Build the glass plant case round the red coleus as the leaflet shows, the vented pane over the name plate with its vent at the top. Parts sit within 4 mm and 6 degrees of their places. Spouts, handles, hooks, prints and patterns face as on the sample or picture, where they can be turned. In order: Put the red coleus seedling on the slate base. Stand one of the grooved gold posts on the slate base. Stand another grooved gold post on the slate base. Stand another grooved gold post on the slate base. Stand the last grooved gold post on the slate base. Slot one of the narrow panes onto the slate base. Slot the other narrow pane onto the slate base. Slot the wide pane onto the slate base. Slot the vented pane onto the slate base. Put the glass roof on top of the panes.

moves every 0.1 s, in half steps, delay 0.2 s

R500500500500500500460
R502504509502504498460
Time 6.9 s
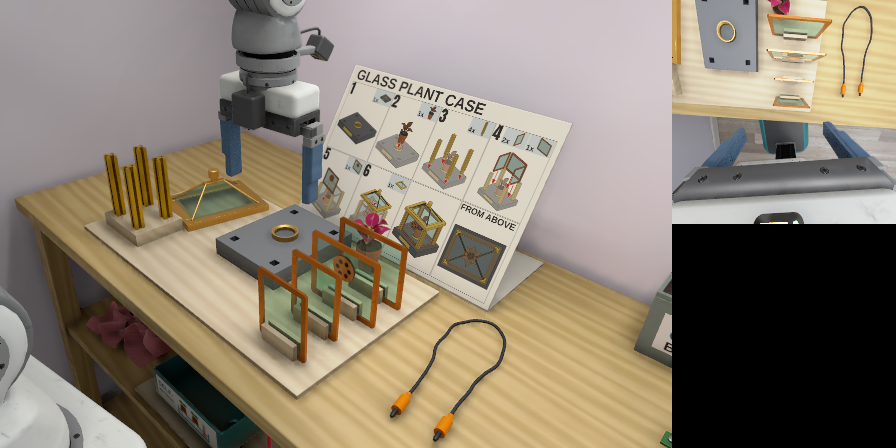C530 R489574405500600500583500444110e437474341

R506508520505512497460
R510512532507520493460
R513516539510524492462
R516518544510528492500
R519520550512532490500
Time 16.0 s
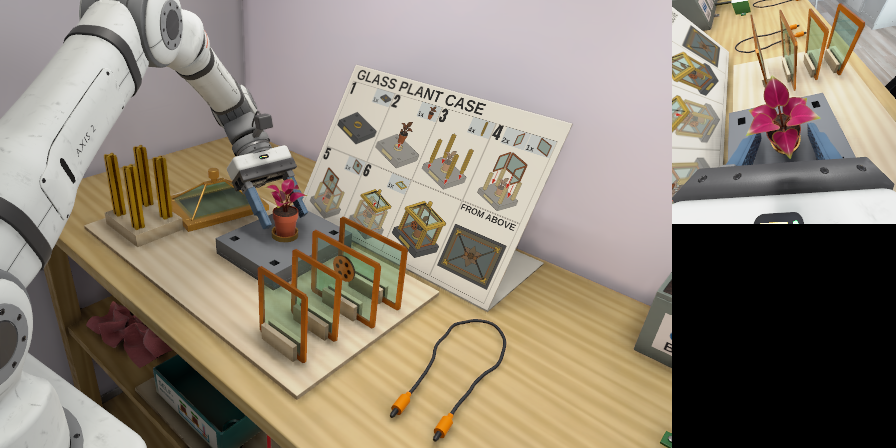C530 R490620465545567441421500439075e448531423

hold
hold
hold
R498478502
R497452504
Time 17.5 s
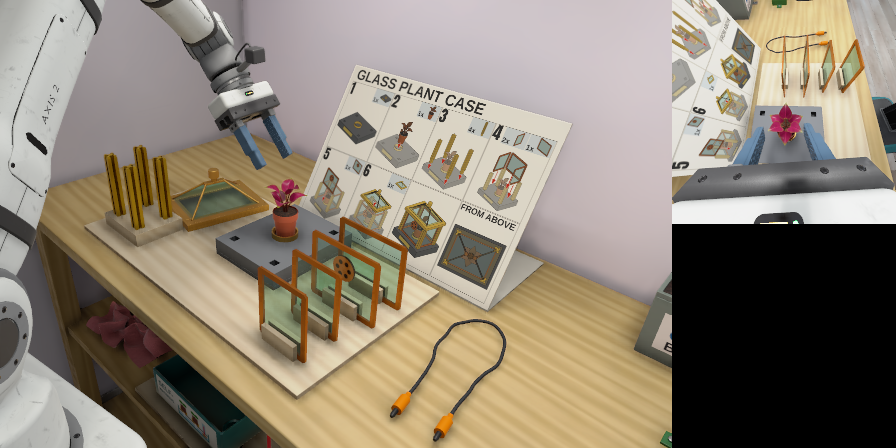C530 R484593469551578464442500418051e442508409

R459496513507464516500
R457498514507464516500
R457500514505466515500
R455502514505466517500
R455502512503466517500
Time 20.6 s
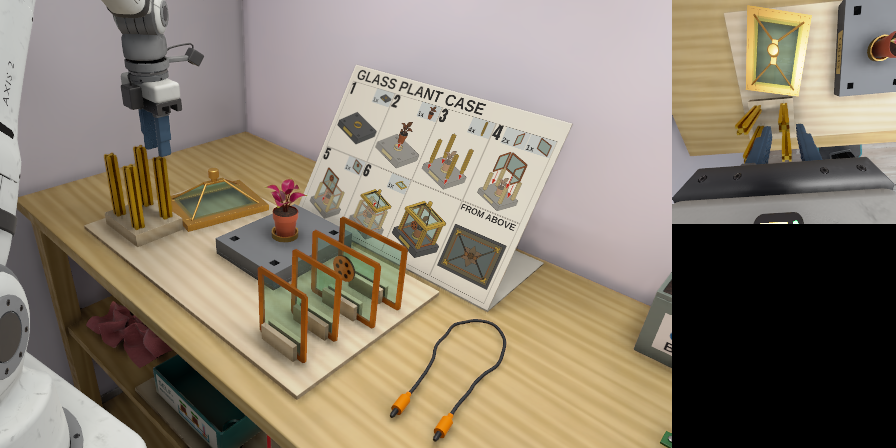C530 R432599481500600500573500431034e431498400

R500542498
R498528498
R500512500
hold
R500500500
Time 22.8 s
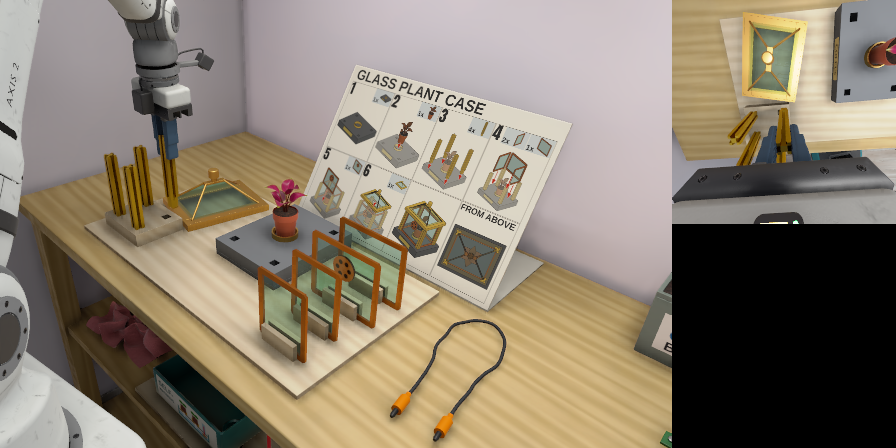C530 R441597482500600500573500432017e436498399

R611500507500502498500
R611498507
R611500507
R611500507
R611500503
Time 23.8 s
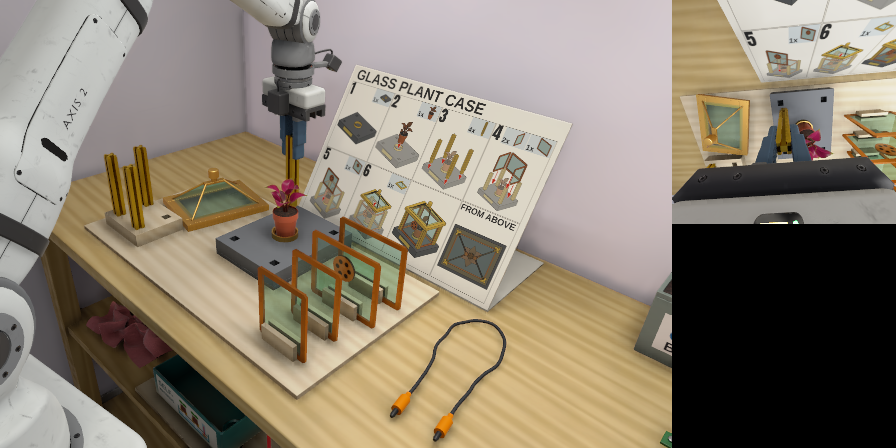C530 R497597482500600500573500431017e462507402

R551506445
R531512463
R516514481
R505512493
hold
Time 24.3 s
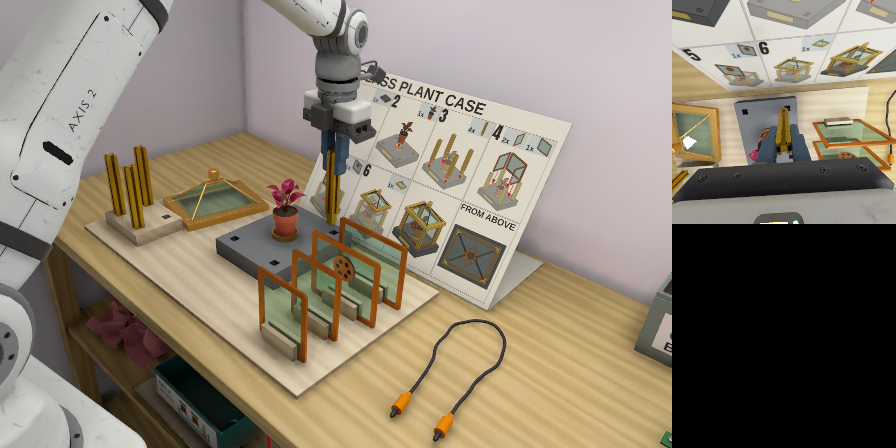C530 R511599470500600501573500431017e467504396

hold
hold
hold
R500500502
R500502502498498500500
R500506500
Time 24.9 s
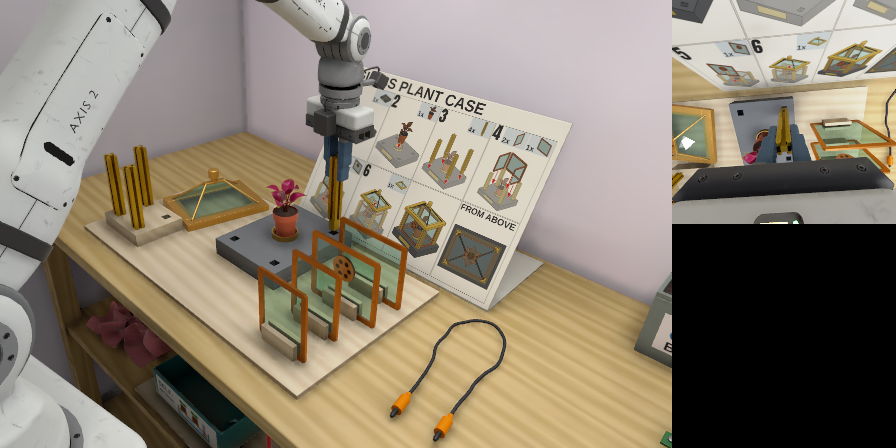C530 R511600469500600500573500431017e468504396

R500506500500500500500
R500508500
R500510500
R500516500
R500522498
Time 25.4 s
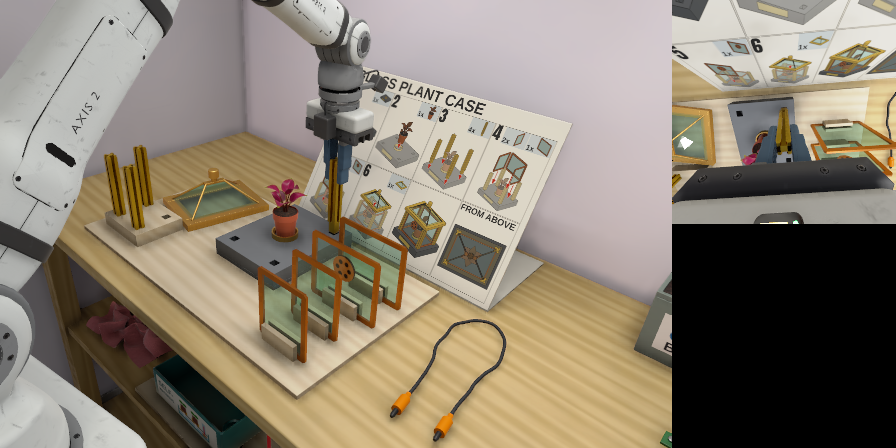C530 R511602470500600500573500432017e468505397

R500532498
R500538500
R500544500
R500548500
R500540500
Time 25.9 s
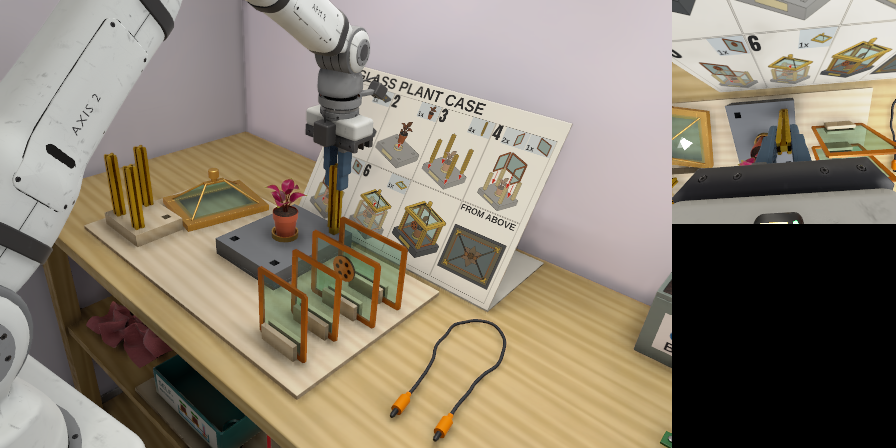C530 R511606469501600500573500432017e469507398

R500530500
hold
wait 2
R500512500
R500502500498500500517
R500500500
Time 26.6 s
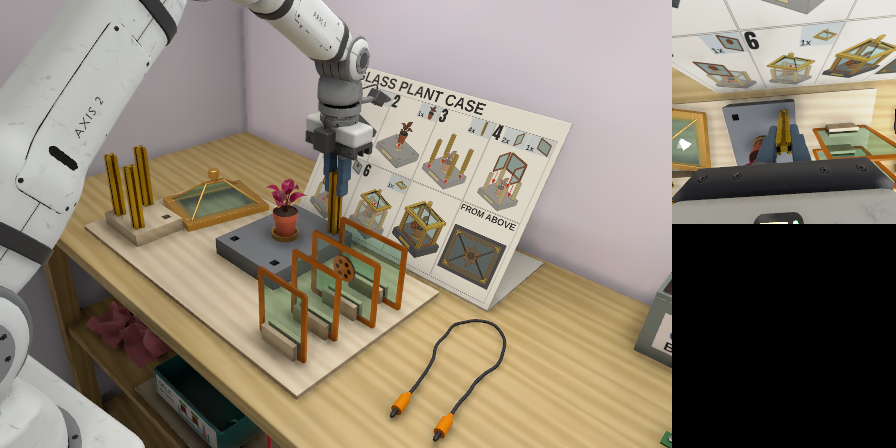C530 R511607469500600500573500432017e469507399

R498498498500500500500
hold
R500498500
hold
hold
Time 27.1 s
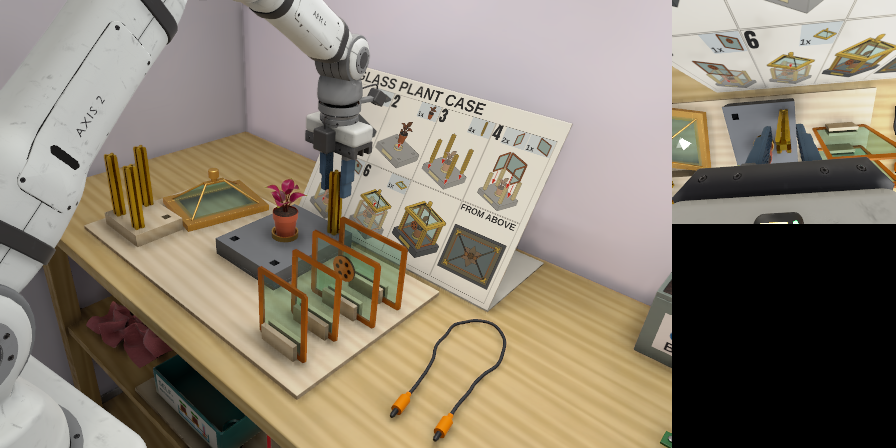C530 R511607469500600500573500432034e469507399

hold
R500476500
R496452499
R475430501
R450430507500502500500
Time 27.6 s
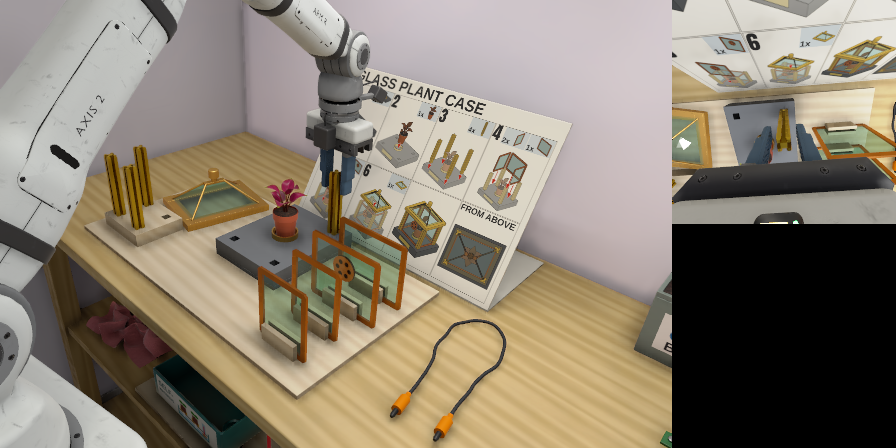C530 R511603470500600500573500432034e468505397

R418452513500504500500
R393482514500504500500
R383500515500504500500
R381502514
R383500515500502502500
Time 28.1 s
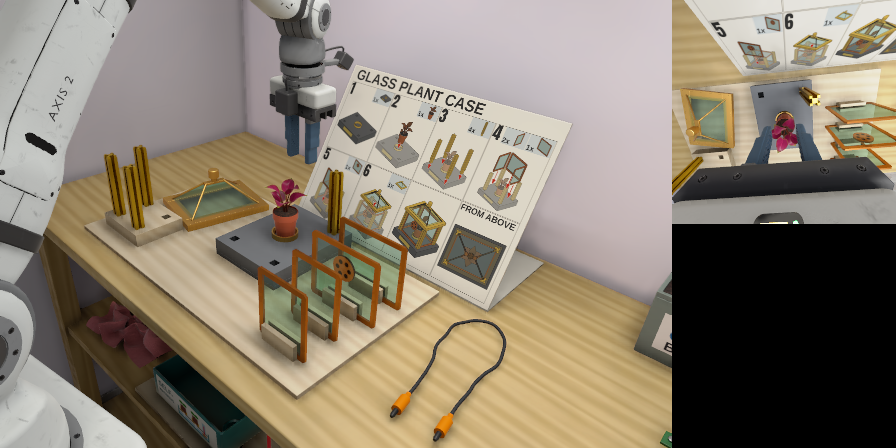C530 R490593472501600500571499430034e456498394

R383500517500502502500
R381500516
R381500516500502500500
R381500514
R383502515500502500500
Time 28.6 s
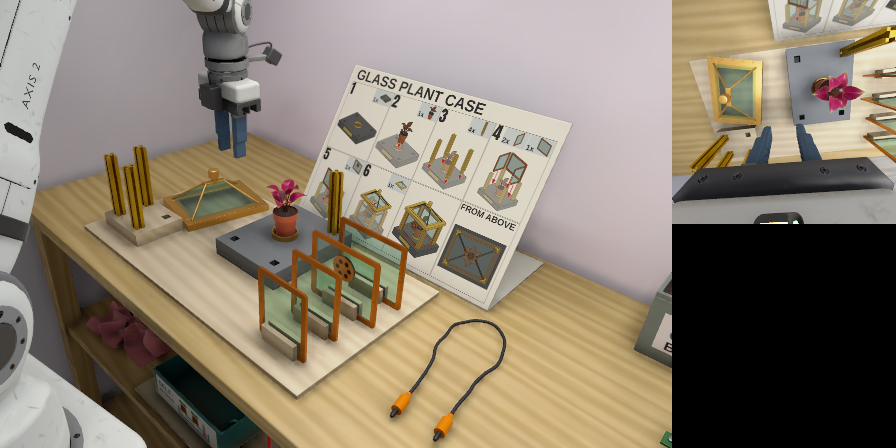C530 R460593476501600500570499428034e443495395

R383502515500502502500
R383500517502502502500
R383500517502502502500
R385502515500502500500
R398504513500502500500
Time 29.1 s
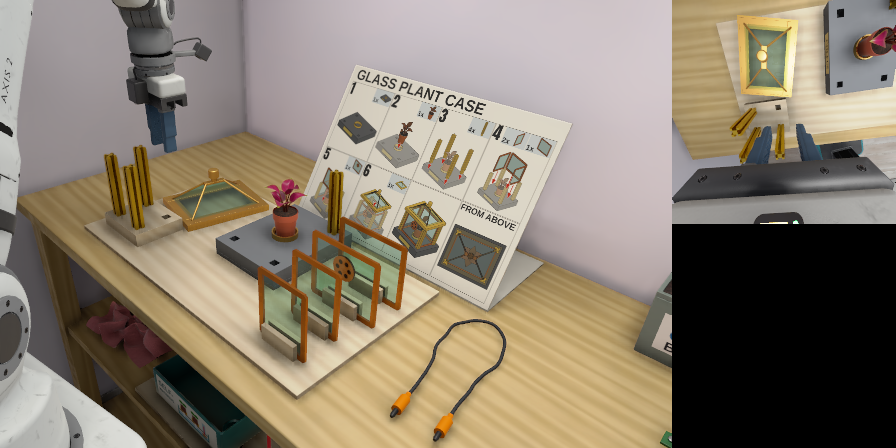C530 R429593480501600500569500427034e430495396

R415506510
R444510506500502502500
R469514504
R487512502
hold
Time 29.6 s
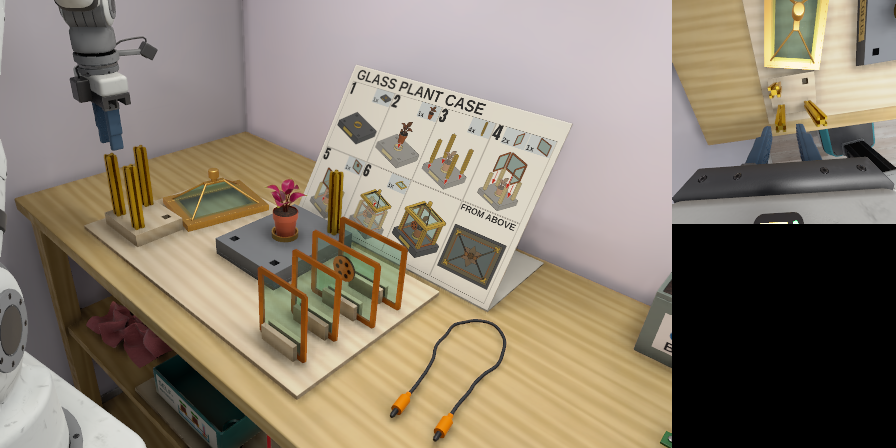C530 R411595482501600500567499426034e422498399

hold
hold
hold
R500516500
R500536500
R500552500
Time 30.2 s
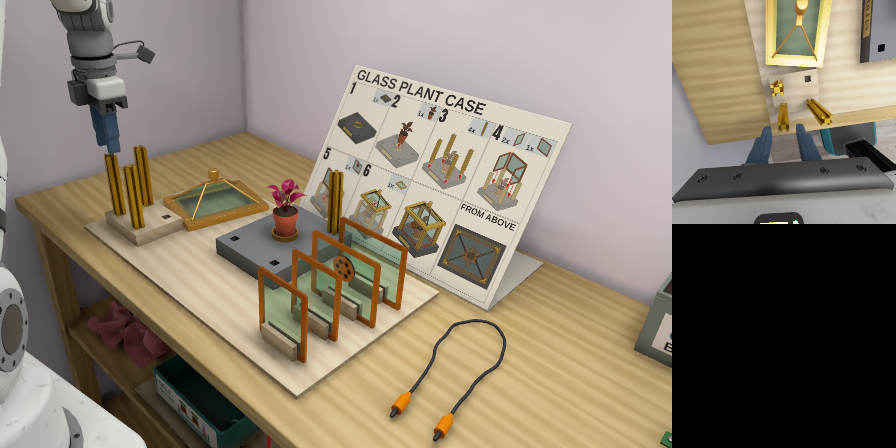C530 R410596482500600500567500426034e421499400

R500554500
R500542500502500500500
R500528500
R500514500
hold
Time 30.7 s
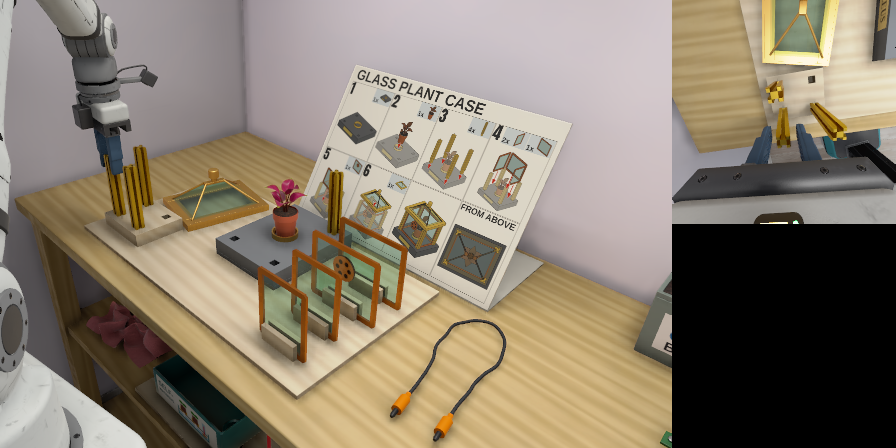C530 R410607483500600500567500426034e421502403

hold
R500498500500500500466
hold
hold
hold
hold
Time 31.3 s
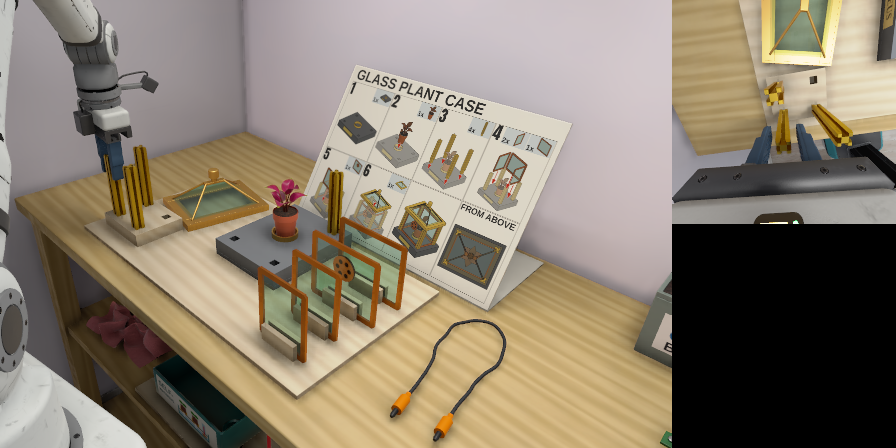C530 R410609483500600500567500426028e421503404

hold
hold
hold
R500482500
R500464500
R500450498
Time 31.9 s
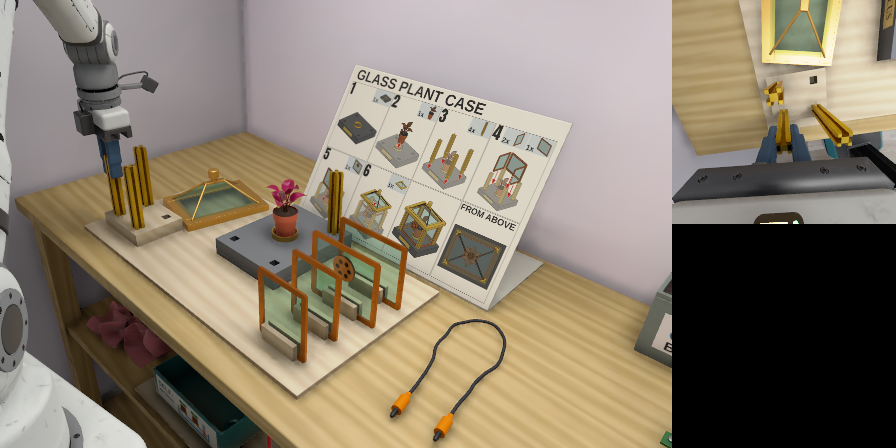C530 R410608483500600500567500426017e421502404

R508450500500498500500
R543458500500496500500
R581470501500496500500
R610484500500496500500
R618494502
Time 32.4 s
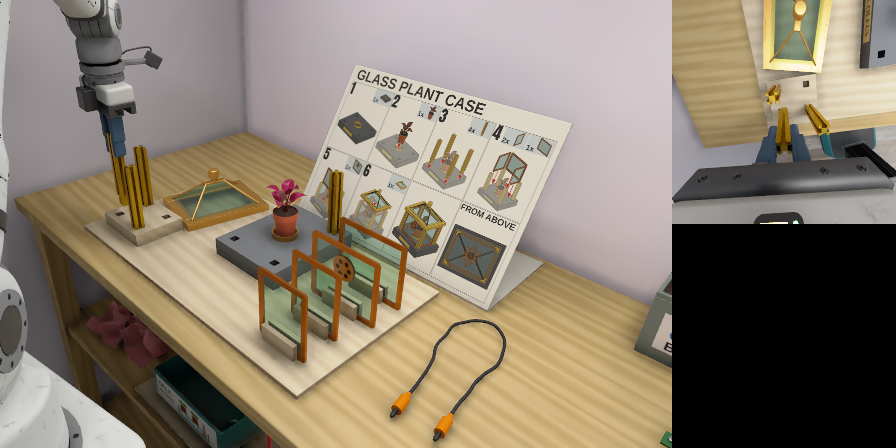C530 R418598483500600500569500428017e425498400

R618500502
R620500502
R619498504
R619498506500498498500
R619500508
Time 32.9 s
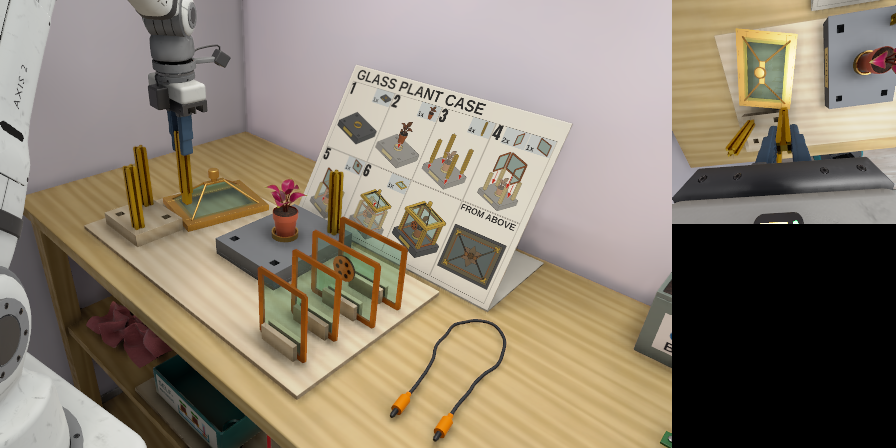C530 R449597483500600500570500428017e439499400

R619500508500498500500
R618500510500496500500
R616500510
R604504509500496498500
R586508508
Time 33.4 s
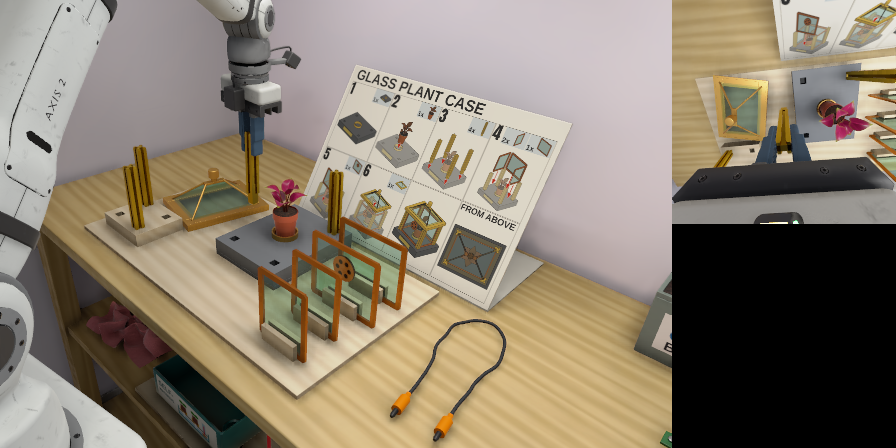C530 R479597486500600500572500430017e453505404

R556512506
R528514503
R510512500500498500500
hold
hold
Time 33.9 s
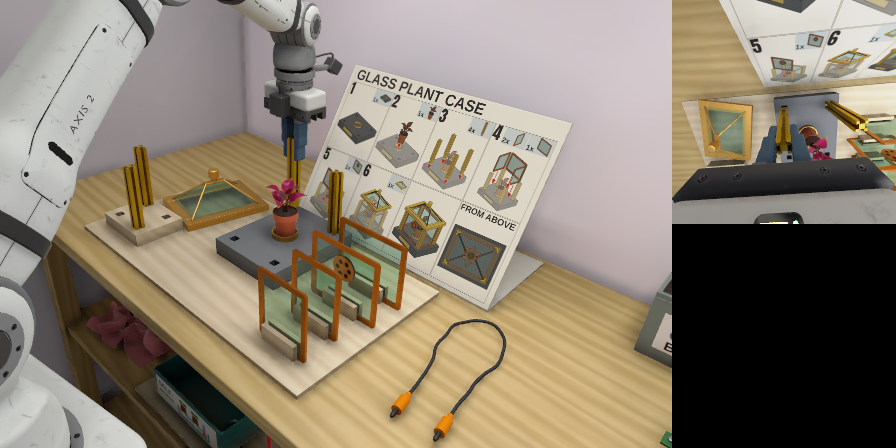C530 R492600487500600500573500431017e459510406

R498498500
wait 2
R498502500500502500500
R498504500
R498506500
R500506500
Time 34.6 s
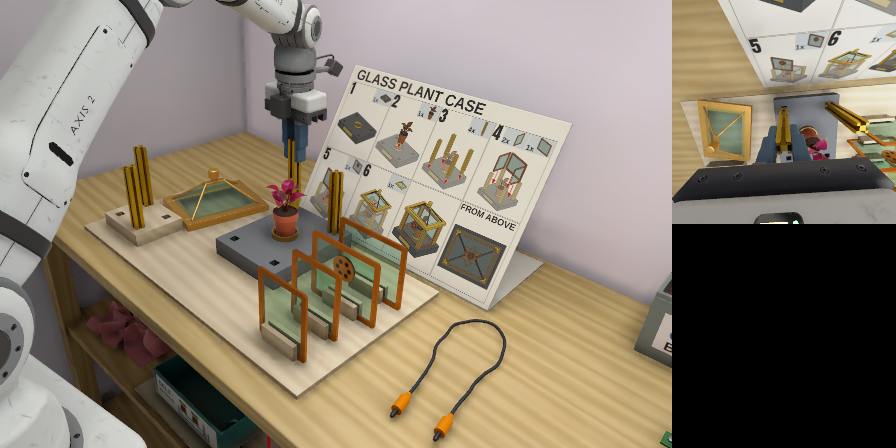C530 R492600487500600500572500431017e459510407

R500508500
R500510500
R500518500
R498524500
R498532500
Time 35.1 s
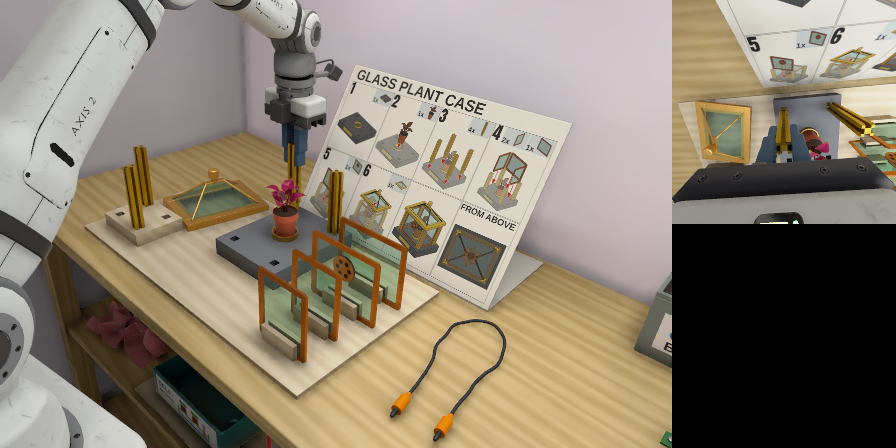C530 R492602487500600500572500431017e460511407

R500540500
R500548500
R500550500
R498540500498500500500
R498530500
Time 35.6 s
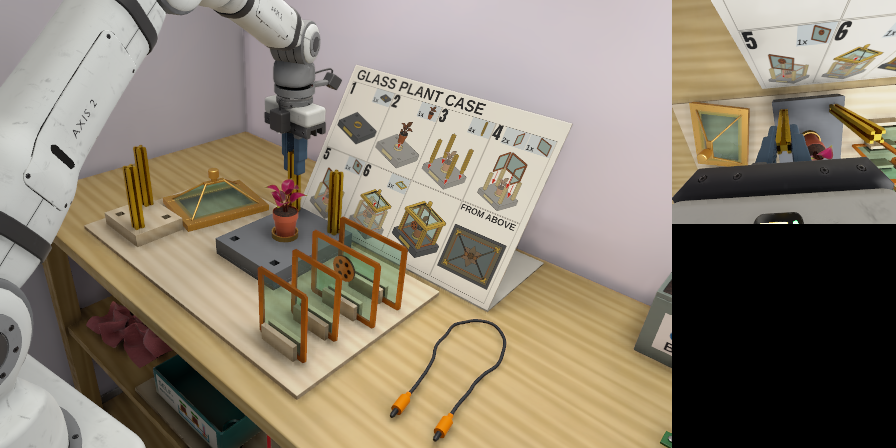C530 R492607487500600500572500431017e460513408

hold
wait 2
R500514500
R500502500498500502517
R500498500
R498498498500500500500
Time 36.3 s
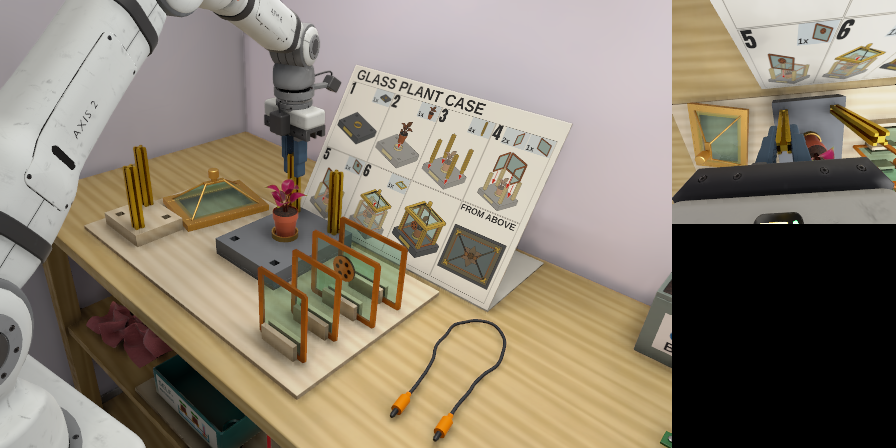C530 R492607487501600500572499431017e460513408

hold
hold
hold
R500478500
R498454502
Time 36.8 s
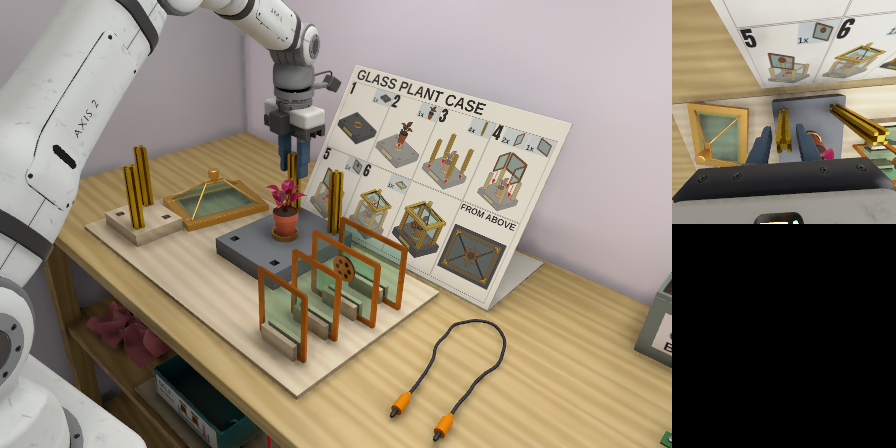C530 R492607487501600500572499431034e460513408

R481432503
R457430502
R426450504
R401480508
R388498509
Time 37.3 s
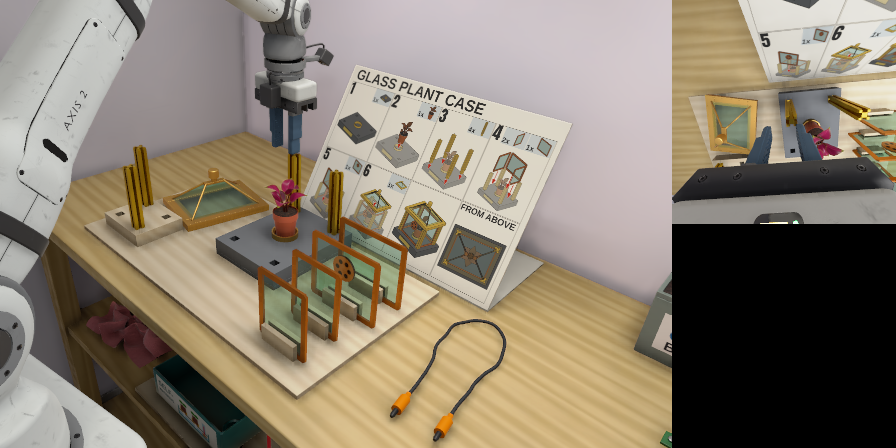C530 R484593488501600500572499431034e455507405

R386502509
R388500509
R386502509
R386502509
R387502507
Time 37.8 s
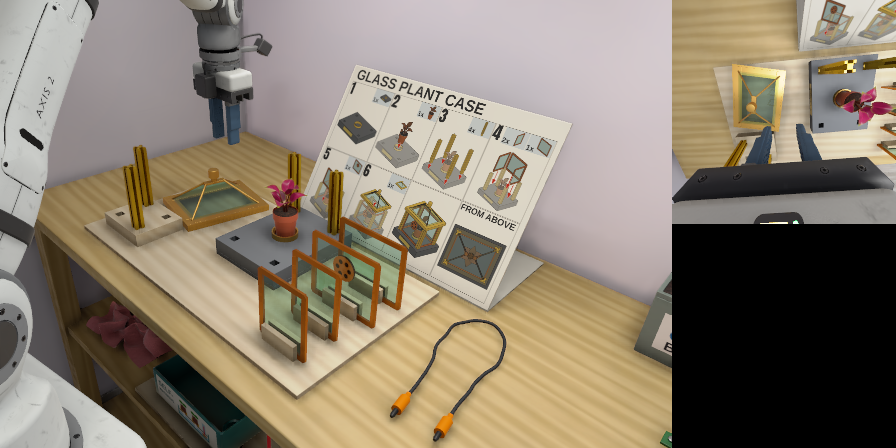C530 R455593490501600500572499431034e441503405

R389500507
R392500510
R405504508
R424508506
R449512503
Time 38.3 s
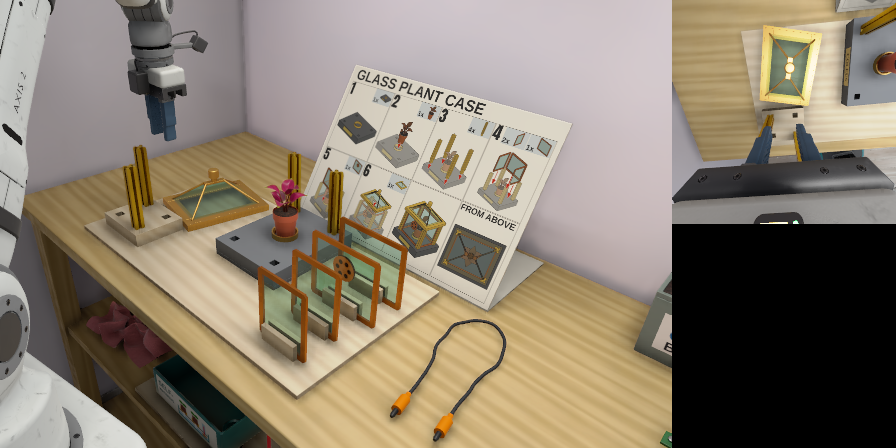C530 R427594492501600500572499431034e429503406

R471514503
hold
hold
hold
R500500500
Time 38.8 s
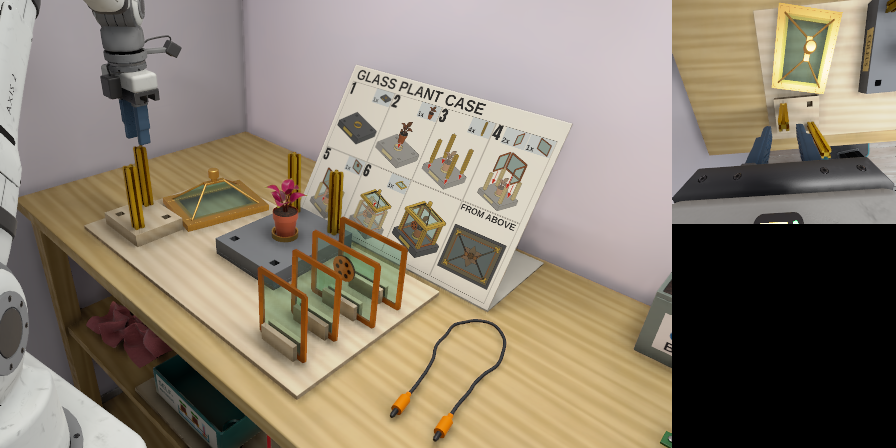C530 R420596493501600500572499431034e425505407

hold
hold
hold
R500518500
R500536500
R500552500500498502500
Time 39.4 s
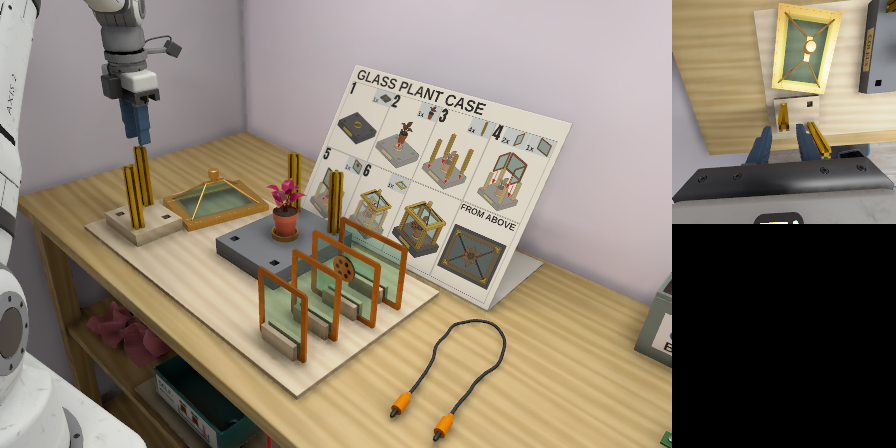C530 R420596493501600500572499431034e425505407

R500554500
R500544498
R498528500
R498514500
R500506500
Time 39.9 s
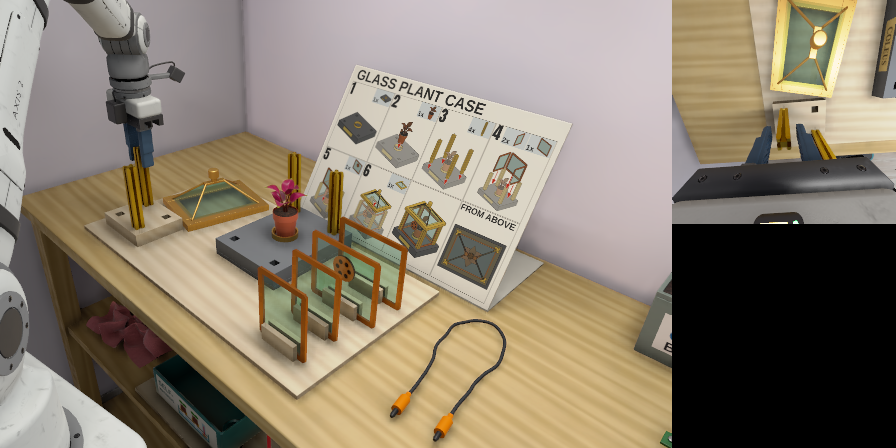C530 R420609493500600500573500432034e425509410

hold
R500498498500500500466
hold
hold
hold
hold
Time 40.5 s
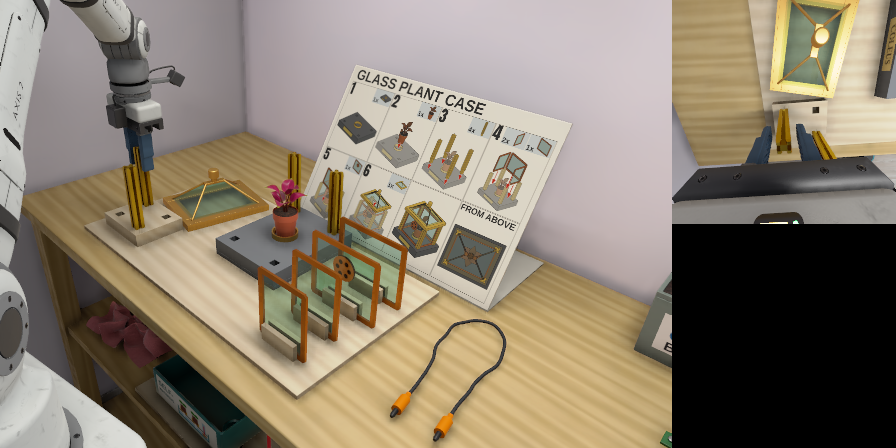C530 R420609493500600500573500432029e425509411

hold
hold
hold
R500482500
R500464500
R502450498
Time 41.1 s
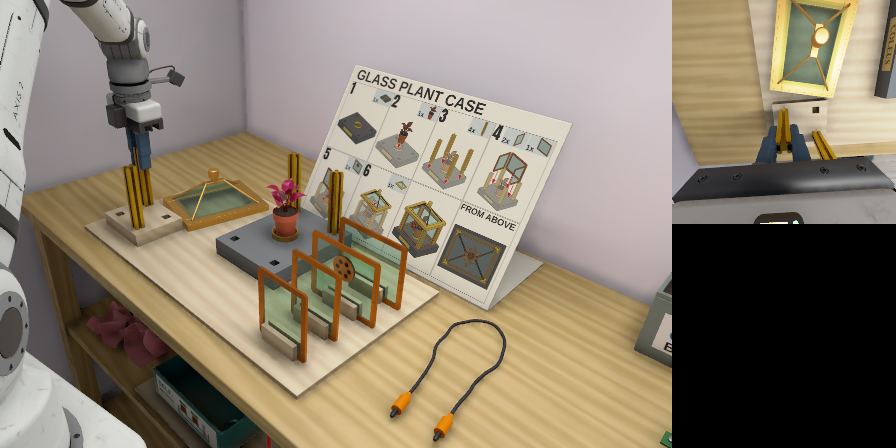C530 R420609493500600500573500432017e425509410

R509450494
R535458478500496500500
R565470455500494500500
R589482439
R596492435
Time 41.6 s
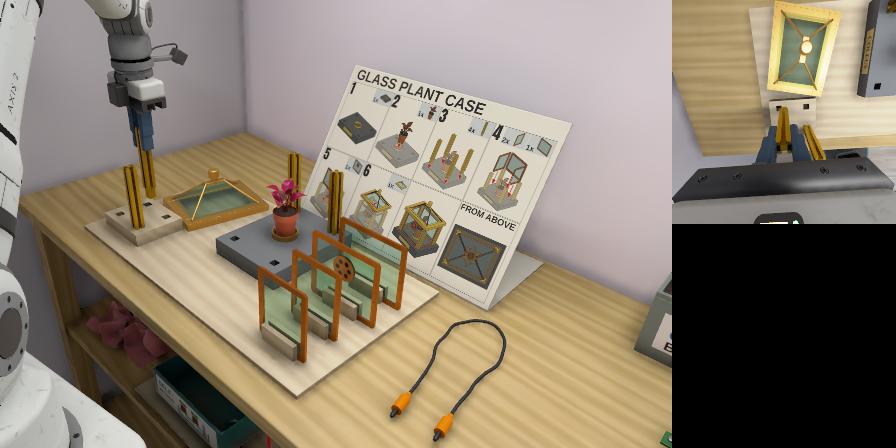C530 R426598489500600500575500433017e429502404

R598498433
R598500433
R598498433
R596500435498502500500
R586502443
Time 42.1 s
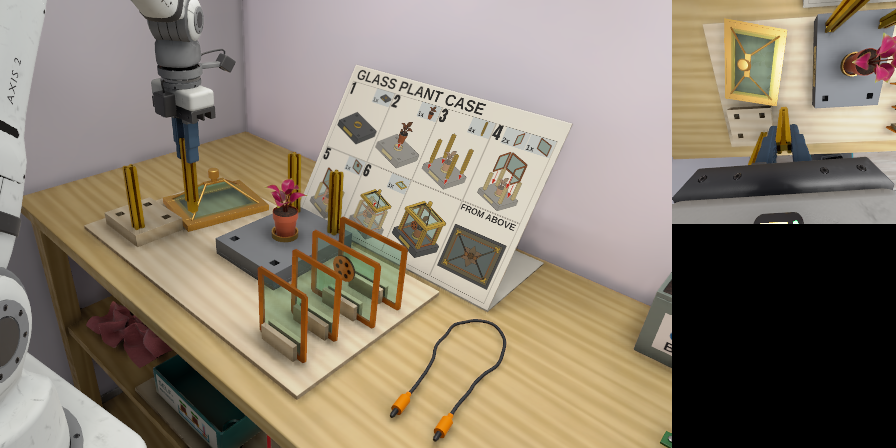C530 R452597471499600500575501434017e440492392

R570506452498502498500
R547512468500502498500
R524516482
R509512494
hold
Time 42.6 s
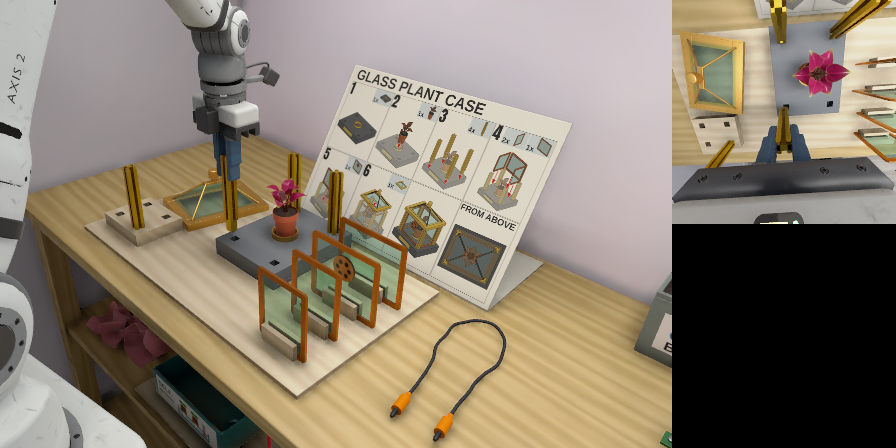C530 R467599461500600500574500432017e445490387

hold
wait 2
R498502500
R498504500
R498506500
R500506500
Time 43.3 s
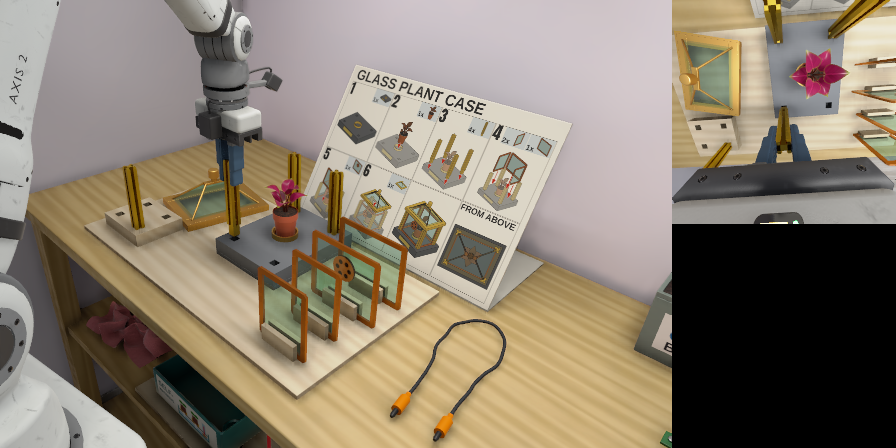C530 R467601461500600500574500432017e446490387

R500508500
R500510500
R500516500
R500520500
R500528500
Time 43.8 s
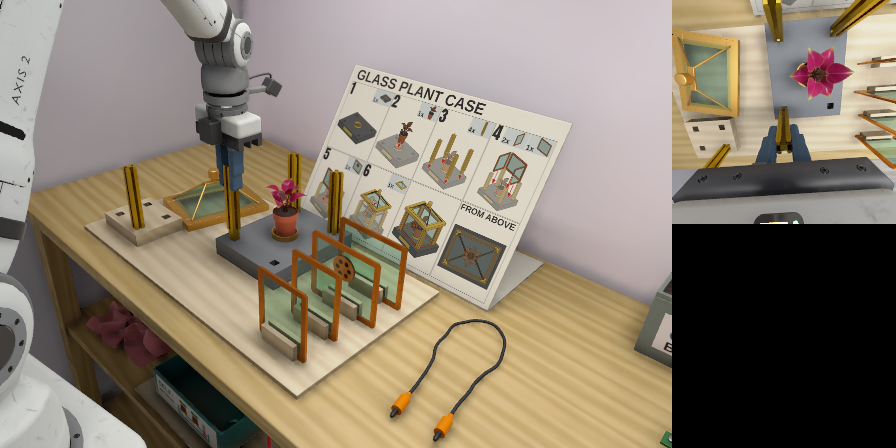C530 R467603461500600500574500432017e446491389

R500534500
R500538500
R500540500
R500534500
hold
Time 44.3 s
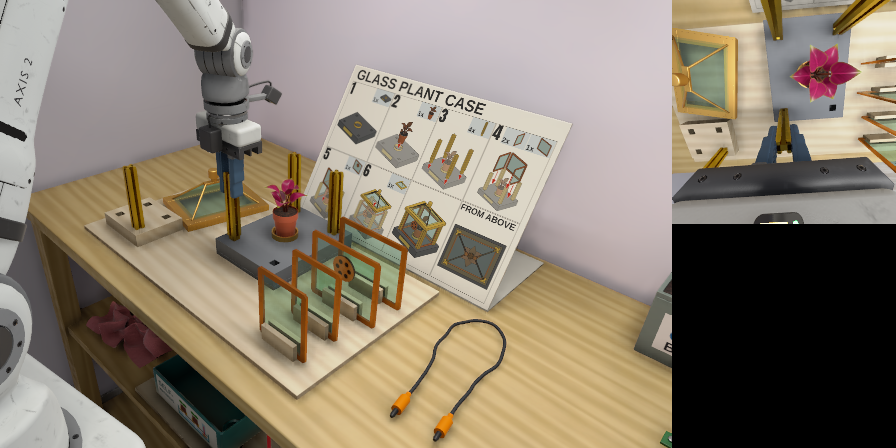C530 R467607461500600500574500432017e447492391

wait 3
R500510500
R500500500500502500517
hold
R500498498500500500500
hold
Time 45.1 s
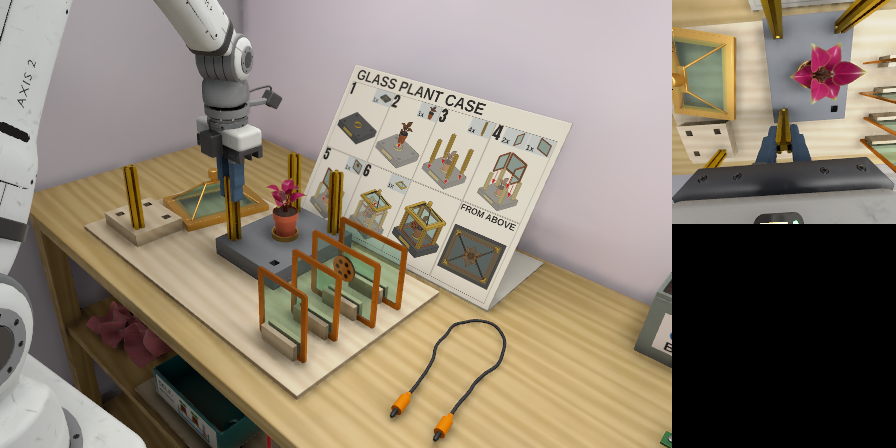C530 R467608461500600500573500432024e447493391

R500498500
hold
hold
hold
R500480500
R498458500
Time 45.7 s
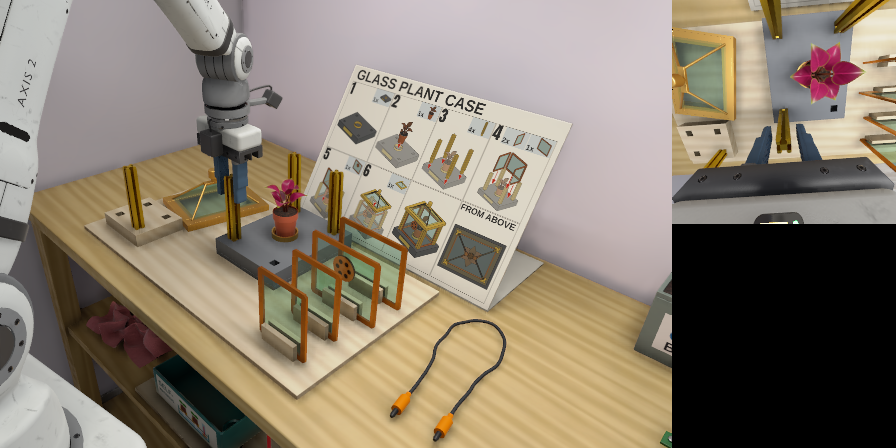C530 R467607461500600500573500432034e447492391

R483434503
R464426507500502500500
R434446516
R409478519500504500500
R396500525500504500500
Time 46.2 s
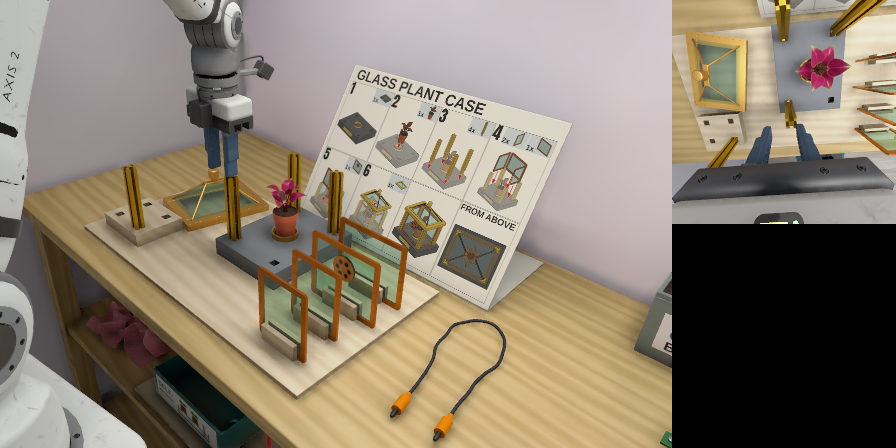C530 R460593462500600500573500431034e442488385

R394502525500504500500
R394502523500504500500
R396504523500504500500
R411506520500504502500
R430508517502504502500
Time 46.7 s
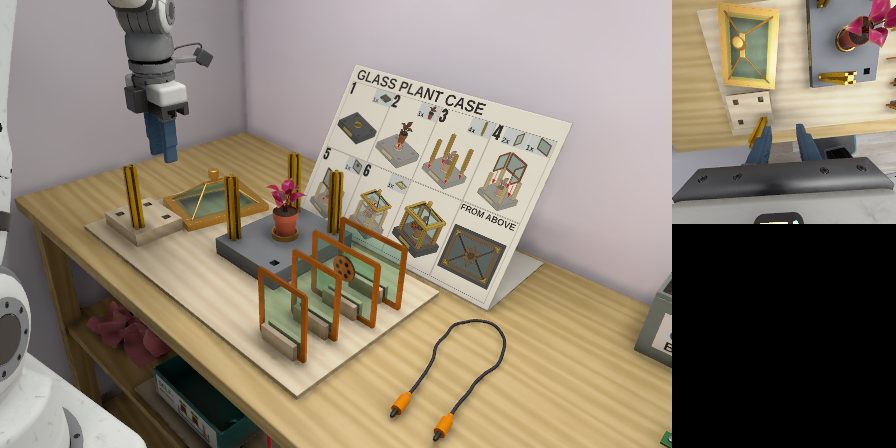C530 R433594468501600500570499429034e431489388

R453512510
R473514505
R489510502
hold
hold
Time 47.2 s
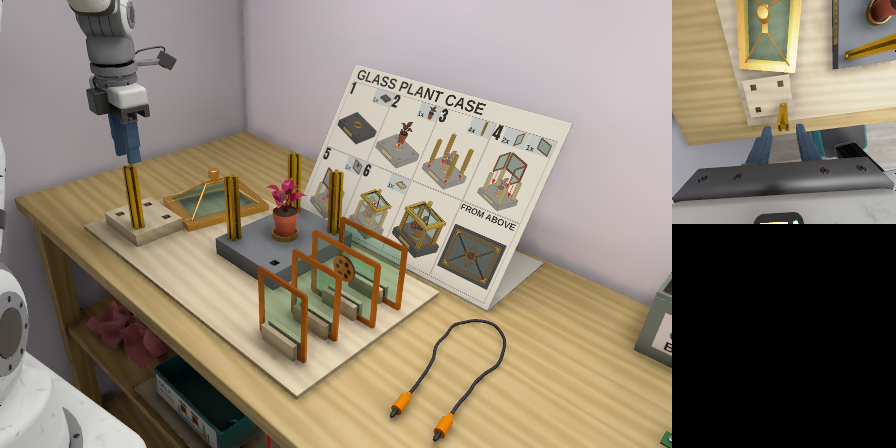C530 R422596471500600500569500427034e427491391

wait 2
R500518500498502500500
R500536500
R500552502
R500552500
R500544498
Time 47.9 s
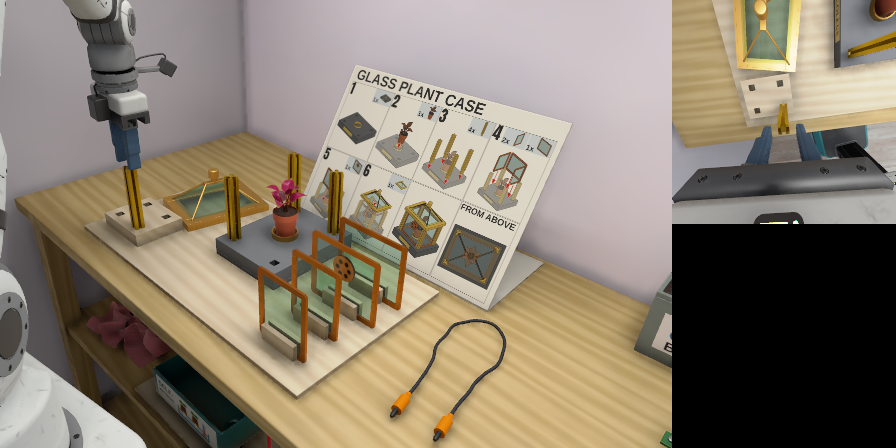C530 R422601471500600499568499427034e427493394

R500528500
R500514500
hold
hold
R500498500500500500466
